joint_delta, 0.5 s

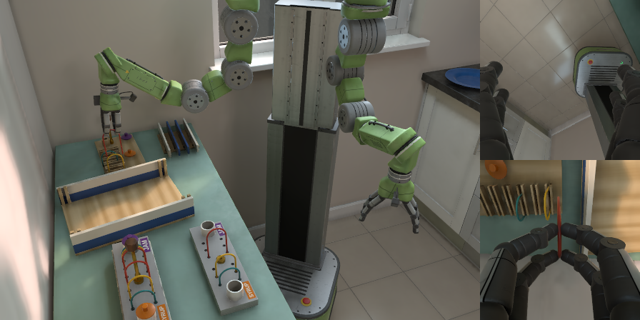R joints 59 3 48 74 110 161 5, 328 -595 213, 10 -10 -99, 70 71 0, 0, tips 18 -8 146, 18 8 146, -18 7 146, -18 -9 146. L joints 32 -32 70 72 56 -142 114, 371 377 127, 0 0 -100, 0 -100 0, 126, tips 18 74 147, 18 -74 147, -18 -74 147, -18 74 147. Torso joints 835. Base. Camera 1428 335 974, -78 -31 -55, -36 93 -1

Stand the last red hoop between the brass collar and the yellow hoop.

R340398692420445539625499t500506497i500491496m500491496r500509496 L500499501501501500500500 B500500500
